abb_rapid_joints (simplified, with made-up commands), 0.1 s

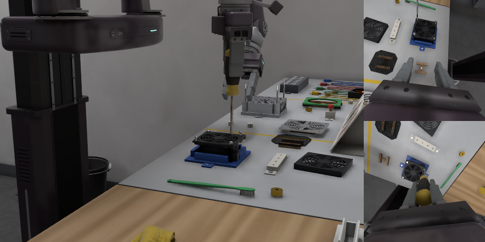R joints -15 20 33 94 0 33 159, 427 -91 1035, 0 0 -100, 58 -82 0, 30. L joints 16 32 51 89 66 45 11, 372 127 942, 1 -67 -74, -100 0 -1, 55. Torso joints 830. Base. Camera 731 -1068 1163, -39 89 -23, 92 40 0
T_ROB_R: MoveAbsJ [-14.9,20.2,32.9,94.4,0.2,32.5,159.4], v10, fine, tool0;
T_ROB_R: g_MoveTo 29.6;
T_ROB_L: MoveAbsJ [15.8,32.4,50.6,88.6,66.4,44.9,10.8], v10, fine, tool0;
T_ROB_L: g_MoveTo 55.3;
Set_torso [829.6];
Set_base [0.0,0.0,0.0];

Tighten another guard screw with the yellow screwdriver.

T_ROB_R: MoveAbsJ [-14.9,20.1,32.7,94.3,0.0,33.1,142.2], v30, fine, tool0;
T_ROB_R: g_MoveTo 0.0;
